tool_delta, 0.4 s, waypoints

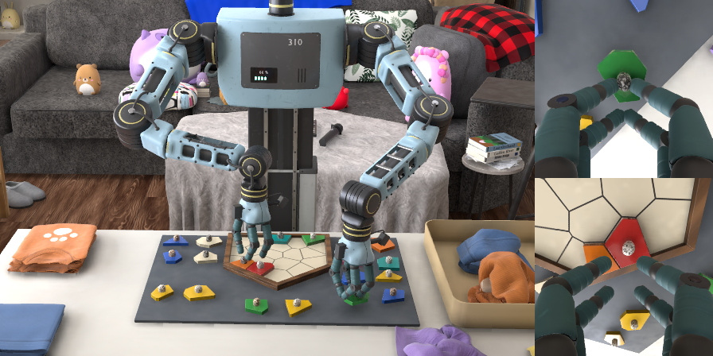R -36 882 1660, -4 100 -5, 51 -2 -86, 24, tips 19 -20 131, 19 21 131, -19 19 131, -19 -19 131. L 183 899 1500, -6 100 -4, 53 0 -85, 8, tips 19 12 130, 19 -12 130, -19 -6 128, -19 6 128. Base. Camera 1755, 0 39 92, 100 0 0

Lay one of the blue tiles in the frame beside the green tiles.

R480456498501500500499t500500500i500500500m500500500r500500500 L506457468503501533492t500490496i500516493m500509496r500492496 B500500500
